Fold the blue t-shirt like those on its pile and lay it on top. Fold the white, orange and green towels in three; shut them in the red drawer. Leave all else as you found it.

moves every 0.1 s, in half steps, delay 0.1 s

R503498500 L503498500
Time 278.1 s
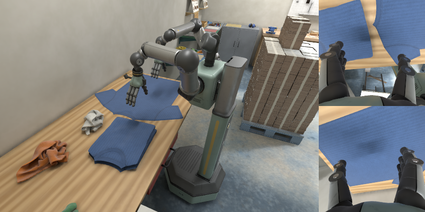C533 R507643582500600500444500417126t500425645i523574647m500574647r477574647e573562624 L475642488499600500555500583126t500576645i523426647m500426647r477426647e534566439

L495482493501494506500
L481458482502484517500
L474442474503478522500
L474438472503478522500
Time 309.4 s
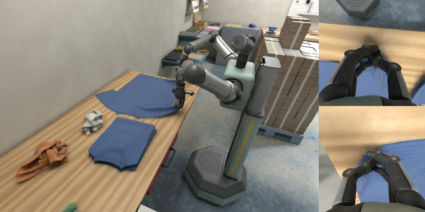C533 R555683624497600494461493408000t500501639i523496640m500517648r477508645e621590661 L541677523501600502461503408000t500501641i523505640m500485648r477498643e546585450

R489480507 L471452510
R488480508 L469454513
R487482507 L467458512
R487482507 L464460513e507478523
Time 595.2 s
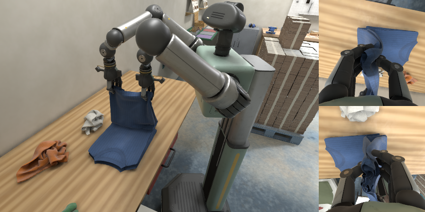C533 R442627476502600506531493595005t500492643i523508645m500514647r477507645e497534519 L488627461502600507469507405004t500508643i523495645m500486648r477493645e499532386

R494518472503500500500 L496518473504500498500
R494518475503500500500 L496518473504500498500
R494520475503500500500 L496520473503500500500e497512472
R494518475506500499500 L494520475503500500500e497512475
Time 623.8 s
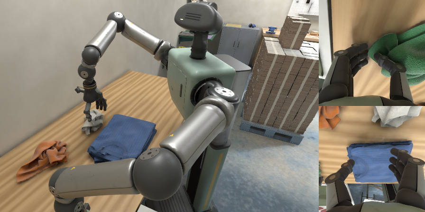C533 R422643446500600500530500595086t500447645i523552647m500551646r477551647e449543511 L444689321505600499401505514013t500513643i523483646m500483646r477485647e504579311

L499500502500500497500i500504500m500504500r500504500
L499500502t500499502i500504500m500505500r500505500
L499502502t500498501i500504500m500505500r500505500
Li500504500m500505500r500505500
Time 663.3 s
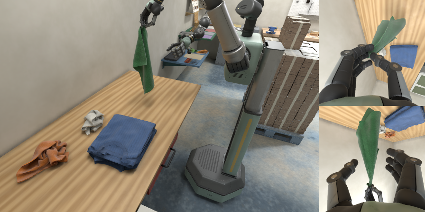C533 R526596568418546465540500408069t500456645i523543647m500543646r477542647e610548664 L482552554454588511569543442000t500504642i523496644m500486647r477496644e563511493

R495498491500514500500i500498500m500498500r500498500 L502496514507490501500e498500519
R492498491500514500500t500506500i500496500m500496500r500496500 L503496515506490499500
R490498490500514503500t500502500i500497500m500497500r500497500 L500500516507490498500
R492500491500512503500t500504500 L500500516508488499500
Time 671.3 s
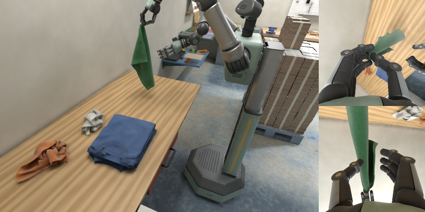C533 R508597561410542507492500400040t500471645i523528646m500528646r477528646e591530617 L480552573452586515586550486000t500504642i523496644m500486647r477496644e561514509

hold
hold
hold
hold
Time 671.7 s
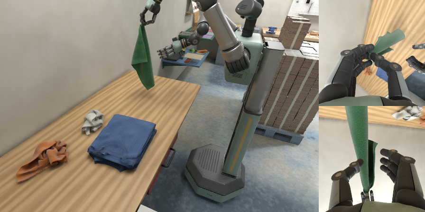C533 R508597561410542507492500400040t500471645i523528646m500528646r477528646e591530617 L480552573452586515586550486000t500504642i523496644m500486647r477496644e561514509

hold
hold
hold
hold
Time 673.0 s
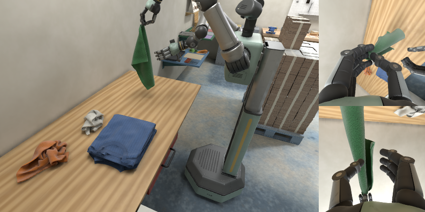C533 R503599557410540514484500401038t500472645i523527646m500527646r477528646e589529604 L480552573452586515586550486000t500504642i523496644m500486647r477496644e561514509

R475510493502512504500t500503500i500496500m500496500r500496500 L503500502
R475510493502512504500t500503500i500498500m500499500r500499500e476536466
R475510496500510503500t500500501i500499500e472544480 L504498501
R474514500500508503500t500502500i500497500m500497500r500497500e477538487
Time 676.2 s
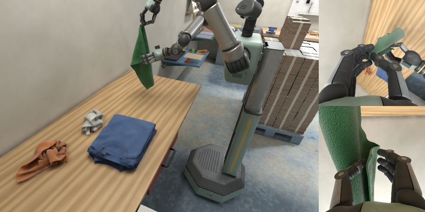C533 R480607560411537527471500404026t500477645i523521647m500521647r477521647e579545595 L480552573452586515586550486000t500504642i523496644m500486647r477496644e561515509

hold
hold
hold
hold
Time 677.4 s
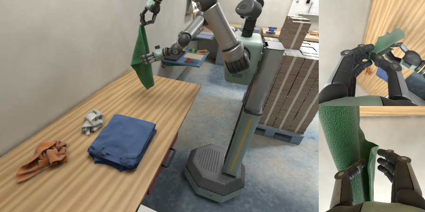C533 R480607560411537527471500404026t500477645i523521647m500521647r477521647e579545595 L480552573452586515586550486000t500504642i523496644m500486647r477496644e561515509

hold
hold
hold
hold
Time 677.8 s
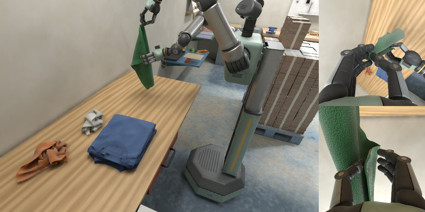C533 R480607560411537527471500404026t500477645i523521647m500521647r477521647e579545595 L480552573452586515586550486000t500504642i523496644m500486647r477496644e561515509

hold
hold
hold
hold
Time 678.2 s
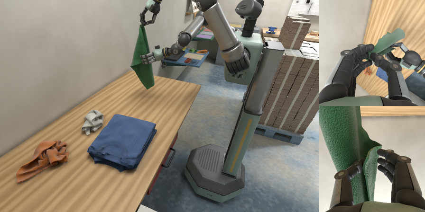C533 R480607560411537527471500404026t500477645i523521647m500521647r477521647e579545595 L480552573452586515586550486000t500504642i523496644m500486647r477496644e561515509

hold
hold
hold
hold
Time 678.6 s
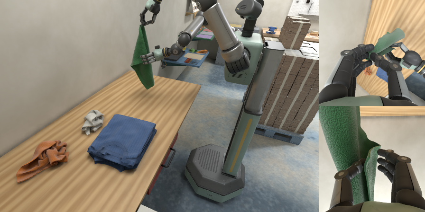C533 R480607560411537527471500404026t500477645i523521647m500521647r477521647e579545595 L480552573452586515586550486000t500504642i523496644m500486647r477496644e561515509

hold
hold
hold
hold
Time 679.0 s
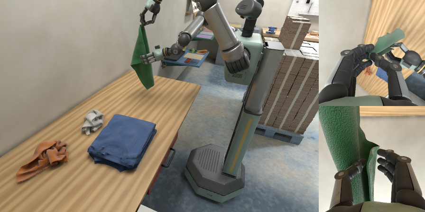C533 R480607560411537527471500404026t500477645i523521647m500521647r477521647e579545595 L480552573452586515586550486000t500504642i523496644m500486647r477496644e561515509

Rt500501500i500498500m500498500r500498500
R505498504t500502500m500499500r500499500
Rt500506498i500497499m500497499r500497499
R505498504t500503500i500497500m500497500r500497500
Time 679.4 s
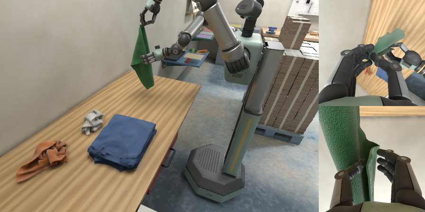C533 R480607560411537527471500404025t500478645i523520647m500520647r477520647e579545596 L480552573452586515586550486000t500504642i523496644m500486647r477496644e561515509

R505498504t500504500i500495500m500495500r500495500
R503498505t500503501
Rt500504500i500495500m500495500r500495500
R505498504t500504500i500495500m500495500r500495500
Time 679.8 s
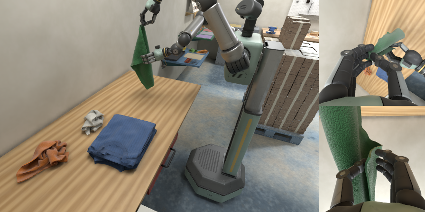C533 R480607561411537527471500404016t500482645i523516647m500516647r477516647e579545596 L480552573452586515586550486000t500504642i523496644m500486647r477496644e561515509

R505498504t500505500i500495500m500495500r500495500
Ri500495500m500495500r500495500
Rt500504500i500495500m500495500r500495500
Rt500505500i500495500m500495500r500495500
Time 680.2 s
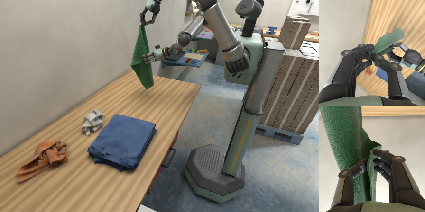C533 R480608561411537527471500404007t500487645i523511647m500511647r477511647e579545597 L480552573452586515586550486000t500504642i523496644m500486647r477496644e561515509

Ri500495500m500495500r500495500
Rt500505500i500494500m500494500r500495500
Rt500506500i500494500m500493500r500495500
Rt500505499i500495500m500495499r500495500
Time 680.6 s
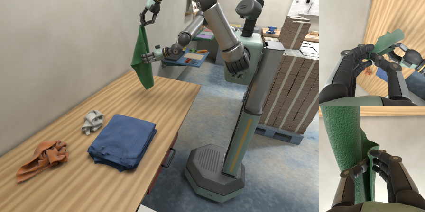C533 R480608561411537527471500404002t500488646i523505647m500508648r477505647e579545597 L480552573452586515586550486000t500504642i523496644m500486647r477496644e561515509

Rt500508497i500497499m500493497r500497499
Rt500514493i500495497m500489495r500494497
Rt500518492i500494497m500487495r500493497
Rm500487495
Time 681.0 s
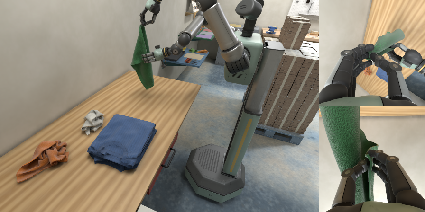C533 R480608561411537527471500404001t500489646i523500646m500508648r477501646e579545597 L480552573452586515586550486000t500504642i523496644m500486647r477496644e561515509

hold
hold
hold
hold
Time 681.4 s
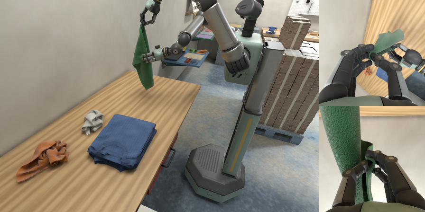C533 R480608561411537527471500404000t500492645i523496644m500510649r477496644e579545597 L480552573452586515586550486000t500504642i523496644m500486647r477496644e561515509

hold
hold
Rt500513493m500486494r500500499
R503498500t500509496i500503501m500489496r500503501
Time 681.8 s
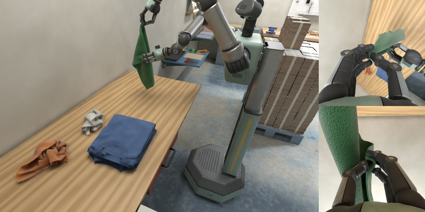C533 R480608561411537527471500404000t500493645i523496644m500510649r477496644e579545597 L480552573452586515586550486000t500504642i523496644m500486647r477496644e561515509

Rt500501498i500510502m500496497r500510502
R502498497t500501499i500509502m500495497
Rt500497500i500510502m500498497r500510502
R502498497t500499500i500505501m500495497r500504501
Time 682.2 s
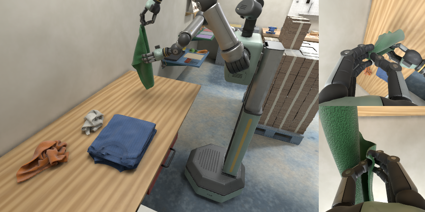C533 R480608561411537527471500404001t500492645i523502646m500511649r477502646e579545596 L480552573452586515586550486000t500504642i523496644m500486647r477496644e561515509

Rt500495500i500506501m500498497r500506501
R501498498t500498499i500502500m500497497r500502500
R501498498t500494499i500505500m500501498r500505500
R504498498t500491499i500507500m500506499r500507500
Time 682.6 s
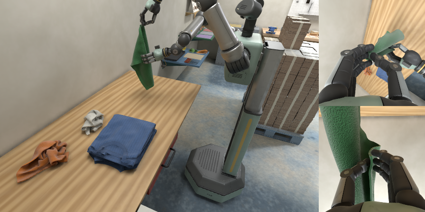C533 R480608560411537527471500404003t500488645i523509647m500509646r477509647e579545596 L480552573452586515586550486000t500504642i523496644m500486647r477496644e561515509

Rt500488500i500510500m500511500r500510500
Rt500489500i500512500m500513501r500512500
Rt500499501i500503500m500503502r500503500
Rt500499500i500503500m500503501r500503500
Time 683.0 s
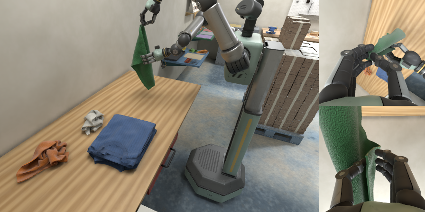C533 R480608560411537527471500404021t500479644i523518647m500518645r477518647e579545595 L480552573452586515586550486000t500504642i523496644m500486647r477496644e561515509

Rt500499500i500503500m500503501r500503500
hold
Rt500498500
Rm500501500
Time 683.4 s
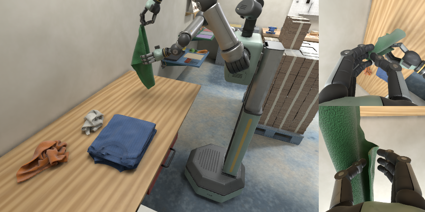C533 R480608560411537527471500404027t500477645i523522647m500522647r477522647e579545595 L480552573452586515586550486000t500504642i523496644m500486647r477496644e561515509

hold
hold
R517494495e504492498
R537488486e508484493
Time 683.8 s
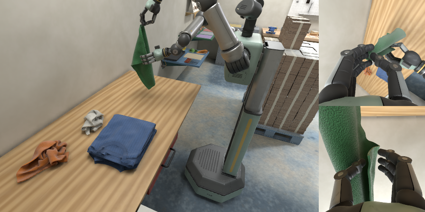C533 R480608560411537527471500404029t500476645i523523647m500522647r477523647e579545595 L480552573452586515586550486000t500504642i523496644m500486647r477496644e561515509

R551484482500498500500e510482497
R554484484500496500500t500499500m500501500e510482503
R552482490500492500500
R552480496498484499500
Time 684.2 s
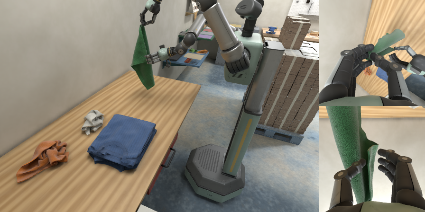C533 R489605556411537525473500404029t500476645i523523647m500523647r477523647e581541595 L480552573452586516586550486000t500504642i523496644m500486647r477496644e561514509

R552480503498480499500t500499500i500501500m500501500r500501500
R552480508500480497500
R552482516500476497500t500498500i500502500m500501500r500502500
R548484523501474498500
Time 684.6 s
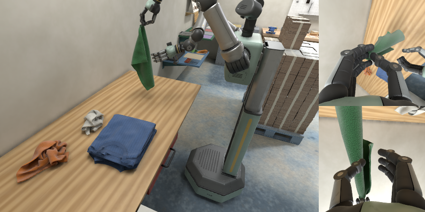C533 R500601556409539513486500401031t500475645i523523647m500524647r477523647e585534606 L480553573452587515586550486000t500504642i523496644m500486647r477496644e561515509

R546488532501472498500t500499500i500501500r500501500e538486610
R543492539498470499500e546498621
R542494544498470499500
R538494546500472497500
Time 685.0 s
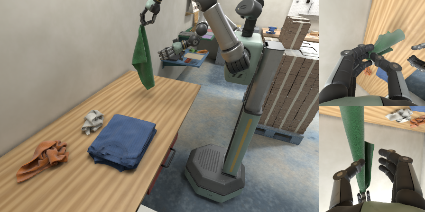C533 R508599560408539496504501400033t500474645i523525647m500524647r477525647e593531628 L480552573452586516586550486000t500504642i523496644m500486647r477496644e561515509

R533496545500474497500
R531498545500476497500
R523498532500482500500e548532574
Re520512529
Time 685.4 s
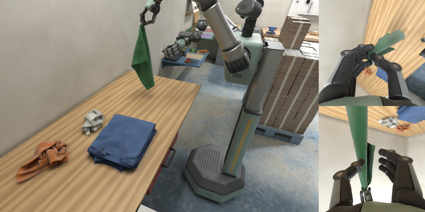C533 R517598572412541476526500404033t500474645i523525647m500524647r477525647e607538654 L480552574452586515586550486000t500504642i523496644m500486647r477496644e561515509

R502498497
hold
hold
hold
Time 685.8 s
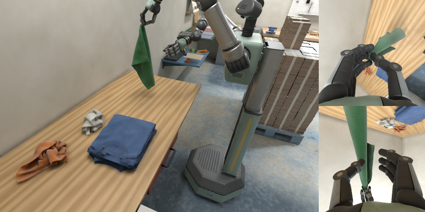C533 R518598573413540473530500405033t500474645i523525647m500524647r477525647e610539658 L480552573452586515586550486000t500504642i523496644m500486647r477496644e561514509

hold
hold
hold
hold
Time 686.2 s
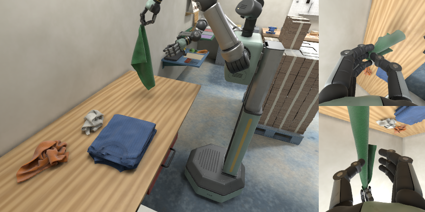C533 R518598573413540473530500404033t500474645i523525647m500524647r477525647e610539658 L480552574452587515586550486000t500504642i523496644m500486647r477496644e561514509

hold
hold
hold
hold
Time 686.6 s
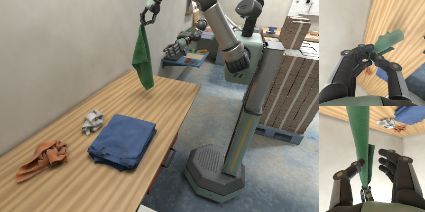C533 R518598573413540473530500404033t500474645i523525647m500524647r477525647e610539658 L480552573452586515586550486000t500504642i523496644m500486647r477496644e561514509

hold
hold
hold
hold
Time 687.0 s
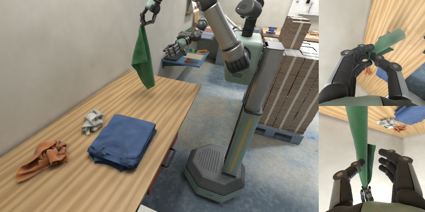C533 R518598573413540473530500404033t500474645i523525647m500524647r477525647e610539658 L480552573452586515586550486000t500504642i523496644m500486647r477496644e561514509

hold
hold
hold
hold
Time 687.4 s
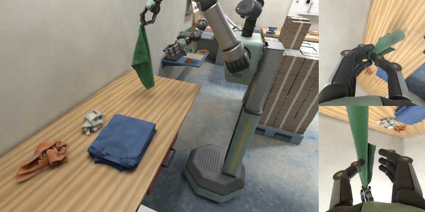C533 R518598573413540473530500404033t500474645i523525647m500524647r477525647e610539658 L480552573452586515586550486000t500504642i523496644m500486647r477496644e561514509

hold
hold
hold
hold
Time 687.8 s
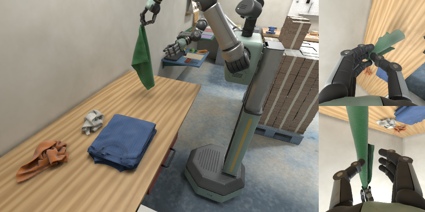C533 R518598573413540473530500404033t500474645i523525647m500524647r477525647e610539658 L480552573452586515586550486000t500504642i523496644m500486647r477496644e561514509

hold
hold
hold
hold
